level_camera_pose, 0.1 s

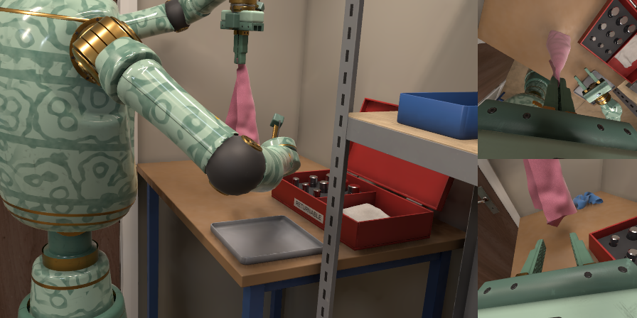R 51 314 1238, -22 25 94, 98 1 22, 44. L 7 86 1362, -1 100 0, 71 1 -70, 2. Base. Camera 449, 1 25 97, 100 -5 0
R513578559478525594598501522044 L502521591499600500571501430002 B500500500

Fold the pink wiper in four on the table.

R512578562480524595598500521044 L502521591499600500579501439000
